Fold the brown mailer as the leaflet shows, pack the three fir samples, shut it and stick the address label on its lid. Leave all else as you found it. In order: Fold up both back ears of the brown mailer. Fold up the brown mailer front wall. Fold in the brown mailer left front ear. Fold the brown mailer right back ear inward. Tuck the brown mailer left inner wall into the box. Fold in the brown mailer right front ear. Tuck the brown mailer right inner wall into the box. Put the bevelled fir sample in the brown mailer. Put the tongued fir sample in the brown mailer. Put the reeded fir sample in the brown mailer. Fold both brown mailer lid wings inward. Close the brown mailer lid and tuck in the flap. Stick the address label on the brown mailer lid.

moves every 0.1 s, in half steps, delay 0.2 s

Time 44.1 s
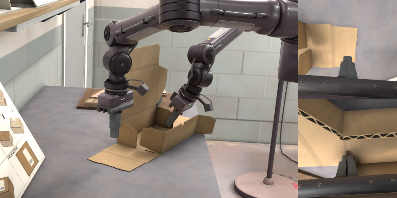C515 R525632661457587523453500412002e595536699 L482618575500600500447500415000e521518521

L482530483
L494510496
L501500502500500500500
L501500502
L501504502
L504526499500498500500
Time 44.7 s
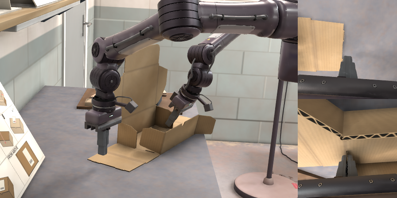C515 R525632661457587523453500412002e595536699 L476626568500600500449500414000e521523521

L505548496500496500500
L503548497
L503534501
L504516507
L506504513
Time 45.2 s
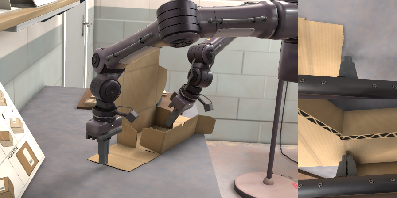C515 R525632661457587523453500412002e595536699 L477634568500600500450500413000e521527522

L507502515
L509500514501500497500
L506494513507500496500
L506484513513500494500
L507476515521500489500
